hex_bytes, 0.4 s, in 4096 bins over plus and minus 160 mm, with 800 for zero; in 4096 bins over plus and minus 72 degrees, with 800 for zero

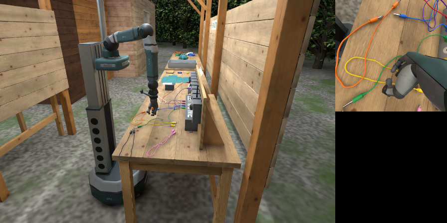R -127 611 1340, -30 80 -52, 45 60 66, 11, tips 17 28 106, 18 66 107, 7 43 74. Base. Camera 1509, 0 39 92, 100 -1 0

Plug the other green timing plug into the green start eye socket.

8386A999B72078B40BE13800800800800800800800800800800800800
